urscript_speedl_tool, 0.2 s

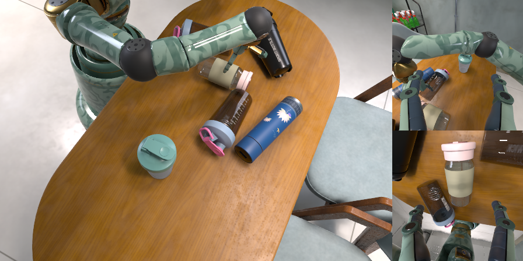R 127 633 509, -12 95 29, -42 21 -88, 83, tips 0 -50 96, 0 49 97. L 20 449 543, -8 37 -93, -100 1 9, 83, tips 0 50 96, 0 -49 97. Camera 794, 4 91 41, 100 -4 0

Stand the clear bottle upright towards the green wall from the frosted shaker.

speedl(in_tool([0.011, 0.011, 0.056, 0.00, 0.00, 0.00]), a=5) # right
rq_move(0) # right
set_thumb([0.000, 0.000, 0.000]) # right
set_index([0.000, 0.000, 0.000]) # right
speedl(in_tool([-0.054, -0.004, 0.022, 0.00, 0.00, 0.00]), a=5) # left
rq_move(0) # left
set_thumb([0.000, 0.000, 0.000]) # left
set_index([0.000, 0.000, 0.000]) # left
